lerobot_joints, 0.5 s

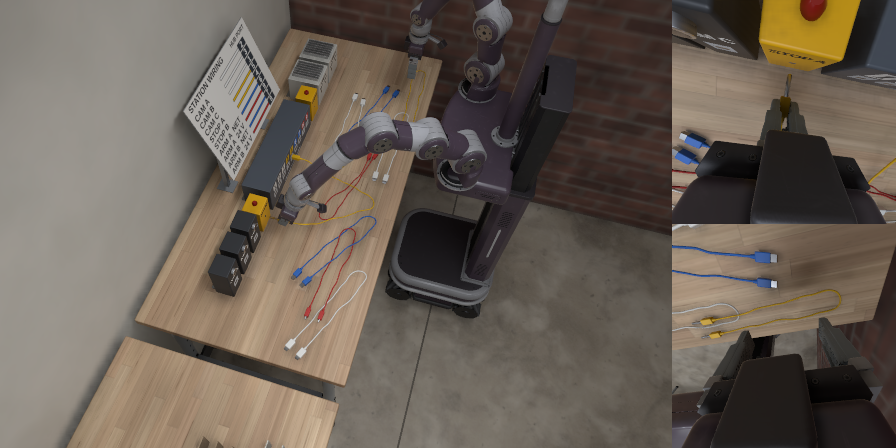R joints 22 4 15 132 0 29 -22, 299 -285 136, 0 0 -100, 0 -100 0, 94. L joints 31 54 0 82 22 28 -49, 557 438 59, 34 0 -94, 0 -100 1, 13. Torso joints 709. Base. Camera 129 1292 1551, 15 -50 -85, -96 -29 0
{"right_j1.pos": 22.2, "right_j2.pos": 4.2, "right_j3.pos": 14.6, "right_j4.pos": 132.3, "right_j5.pos": 0.1, "right_j6.pos": 29.0, "right_j7.pos": -22.3, "right_grip.pos": 100, "left_j1.pos": 30.7, "left_j2.pos": 53.6, "left_j3.pos": 0.3, "left_j4.pos": 82.4, "left_j5.pos": 21.9, "left_j6.pos": 28.4, "left_j7.pos": -48.5, "left_grip.pos": 14, "t1.pos": 708.6, "forward.pos": 0.0, "left.pos": 0.0, "turn_left.pos": 0.0}

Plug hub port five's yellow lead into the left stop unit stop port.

{"right_j1.pos": 22.2, "right_j2.pos": 4.2, "right_j3.pos": 14.6, "right_j4.pos": 132.2, "right_j5.pos": 0.1, "right_j6.pos": 29.0, "right_j7.pos": -22.3, "right_grip.pos": 100, "left_j1.pos": 30.4, "left_j2.pos": 54.3, "left_j3.pos": -0.1, "left_j4.pos": 81.3, "left_j5.pos": 21.3, "left_j6.pos": 29.0, "left_j7.pos": -47.5, "left_grip.pos": 0, "t1.pos": 708.6, "forward.pos": 0.0, "left.pos": 0.0, "turn_left.pos": 0.0}
